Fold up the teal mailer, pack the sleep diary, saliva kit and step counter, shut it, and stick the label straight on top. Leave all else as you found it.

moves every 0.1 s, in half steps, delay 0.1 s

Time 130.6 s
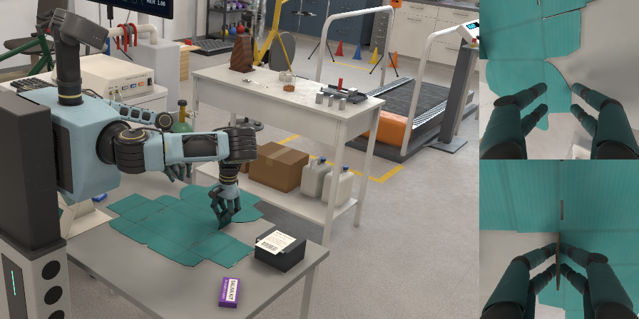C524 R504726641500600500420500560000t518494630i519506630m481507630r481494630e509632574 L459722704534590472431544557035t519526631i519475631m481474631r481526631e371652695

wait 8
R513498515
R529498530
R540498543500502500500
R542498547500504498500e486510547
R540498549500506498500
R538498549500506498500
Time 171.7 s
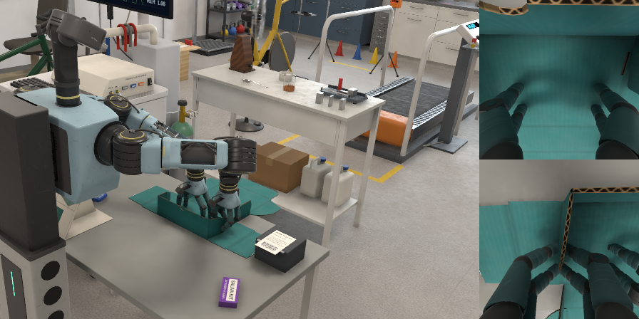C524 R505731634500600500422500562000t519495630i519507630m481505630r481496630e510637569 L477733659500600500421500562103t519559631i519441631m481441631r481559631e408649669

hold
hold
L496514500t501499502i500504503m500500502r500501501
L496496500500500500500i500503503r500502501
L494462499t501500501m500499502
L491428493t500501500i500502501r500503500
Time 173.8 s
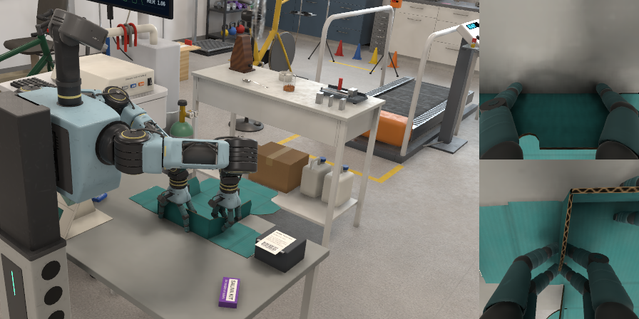C524 R505731634500600500422500562000t519495630i519507630m481505630r481496630e510637569 L464734643501600500421500562108t519562631i519438631m481438631r481563631e404644675

Ri502465475
Rt500523486i502465475 Lr500498501
Ri502465475
Ri502465475
R500502502500500500500i502465475 L498520502r500497502
Ri502465475 Lm500499501
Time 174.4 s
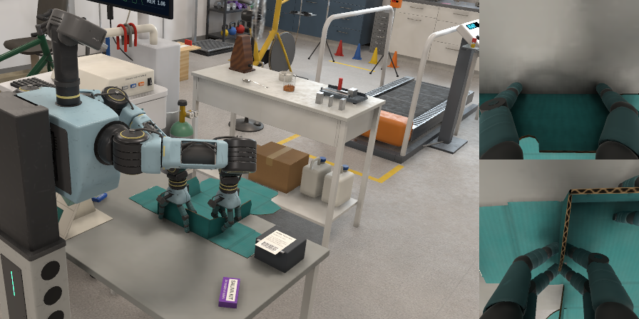C524 R505731634500600500422500562000t519495630i519507630m481505630r481496630e510637569 L464734643502600501421501562108t519562631i519438631m481438631r481563630e404644675

Ri502465475
Ri502465475 Lr500496502
R500502502500500500500i502465475 Lm500499500
Ri502465475
Rt499522486m500470477r500531476
Ri500466475r500530476 Lr500495502
Rt499521487i500467477m500472479r500528478
Rt500510495i500483491m500487492r500513491 Lm500499500
Rt500499500i500501500m500504500r500496500 Lr500494502
Rt500497500i500503500m500507500r500494500 Lm500499500
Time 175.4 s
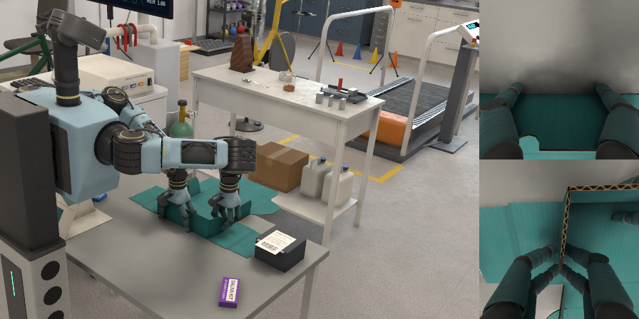C524 R505730635499600499422500563000t519494630i519508631m481506629r481495629e510637569 L464734643501600501421500562108t519562631i519438631m481438631r481563631e404644675

Rt500495500i500505500m500509501r500492501
R502502500t500487500i500512500m500514501r500486501 Lr500494502
Rt500483500i500517500m500515501r500483501 Lr500493502
Rt500487500i500511500m500511501r500487501
hold
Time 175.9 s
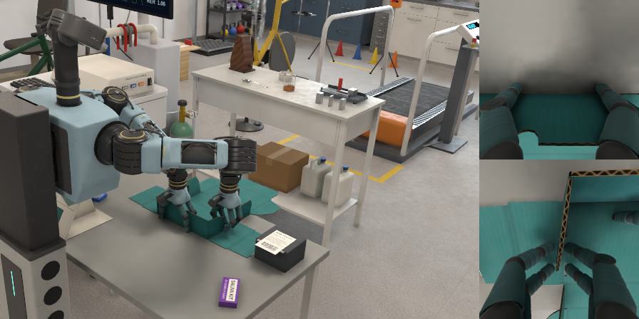C524 R505730634500600500422500562029t519478631i519523631m481523631r481478631e510637569 L464734643502600501421500562108t519562631i519438631m481438631r481563631e404644675

Ri500501500
Rr500499500
Lm500499501r500492503
Lt500500501
Rm500499500r500501500
hold
R514492519 Lr500492503
R538476549 Li500502500m500501500r500493502
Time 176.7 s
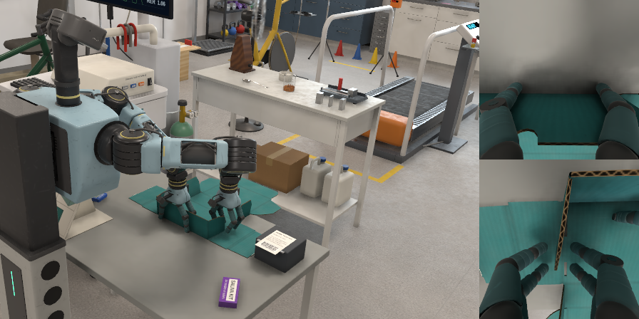C524 R506730636500600500422500562031t519476631i519524631m481524631r481476631e510637569 L464734643502600501421501562108t519562632i519438631m481438632r481563631e404644675

R558462575 Lt500496501i500508502m500507502r500490503
R570456589502500498500 Lt500493502i500512503m500512503r500486503
R563460581
R549468562 Lt500495501i500506502m500510503r500488503
R534480541 Lt500497500i500503501m500508502r500490503
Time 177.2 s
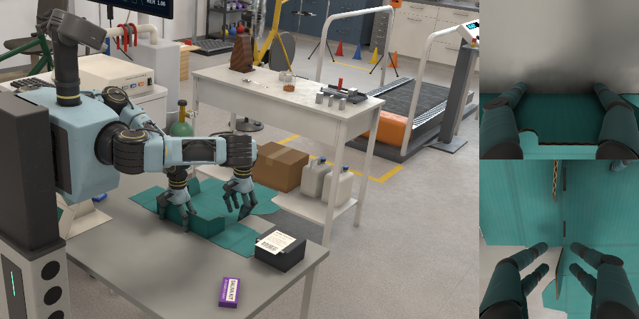C524 R518722651500600500422500562031t519476631i519524631m481524631r481476631e507638582 L464734643502600501421501562099t519559633i519444633m481438631r481563631e404644675

R520488524e490494527 Lt500499500i500501500m500507502r500491502
R511496513500500500500e493496515 Li500500499m500506501r500493502
R504498506 Li500498500m500504501r500494502
Lt500501500i500497500m500503501r500495502
Li500497500r500496502
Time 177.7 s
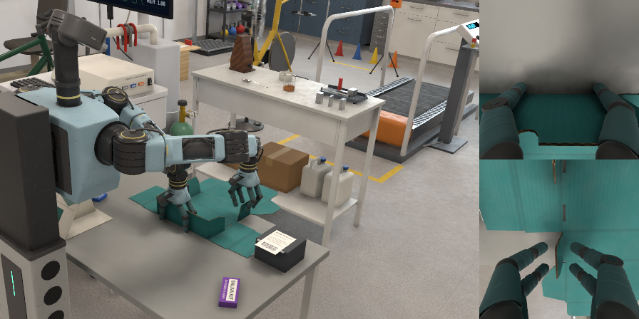C524 R521720654500600500422500562031t519476631i519524631m481524631r481476631e505638585 L464734643501600501421501562101t519559632i519442632m481438631r481563630e404644675

Lt500501499i500497499m500502501
Lt500501499i500497499r500497501
hold
Lm500501501
R502502500 Lt500501500
Li500498500
hold
Lt500501500
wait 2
R502502502500498500500t500504500i500495500m500495500r500505500
R504502504
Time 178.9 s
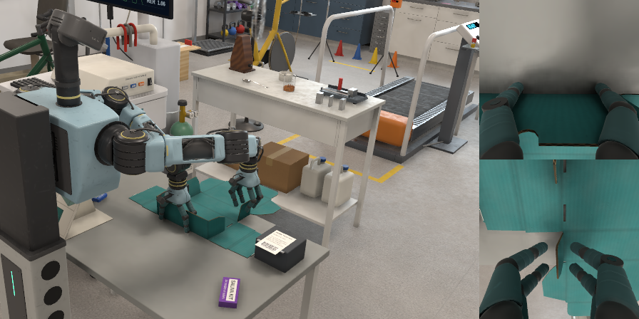C524 R521720654500600500422500562030t519477631i519523631m481523631r481477631e505638585 L464734643502600501421501562105t519561631i519439632m481438631r481564630e404644675

Rm500495500r500505500
Rt500504500i500495500m500495500r500505500
R500500502i500495500m500495500r500505500
Rt500504500m500495500r500505500
Rt499504500i500495500m500495500r500505500
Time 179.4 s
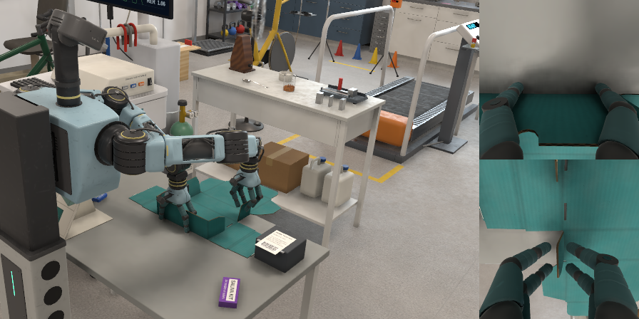C524 R521720655500600500421500562017t519483631i519516631m481516631r481484631e505638585 L464734643502600501421501562105t519561631i519439632m481438631r481564630e404644675

Ri500496500m500495500r500505500
Rt500504500i500496500m500495500r500505500
Rt500504500i500495500m500495500r500505500
Rm500495500r500505500
Rt500504500i500495500m500495500r500505500
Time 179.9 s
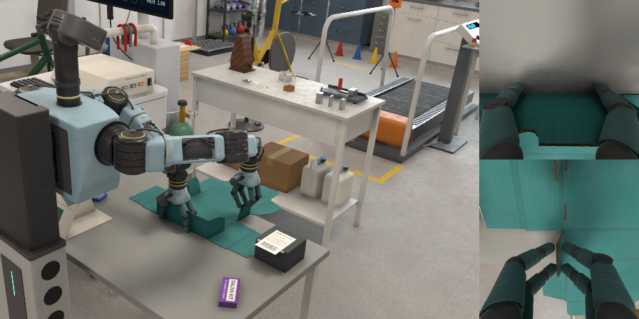C524 R521720655500600500421500562007t519488631i519511631m481510631r481490631e505638585 L464734643502600501421501562105t519561631i519439632m481438631r481564630e404644675

Rt500504500i500495500m500495500r500505500
Ri500495500m500500499r500500499
Ri500501500m500501499r500500499
Rt500507496i500487493m500485492r500516492
Rt500516491i500474483m500472483r500529483
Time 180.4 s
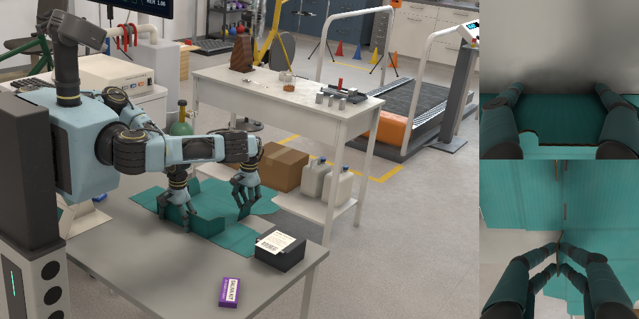C524 R521720655500600500421500562000t519492630i519507631m481507630r481493631e505638585 L464734643502600501421501562105t519561631i519439632m481438631r481564630e404644675

Rt500522486i500465474m500464474r500536474
Rt500521488i500466476m500465476r500535475
Rt500520488i500467476m500466476
hold
Rt500505496i500485491
Rt500489499i500506499
Rt500492497
Rt500492496i500506499
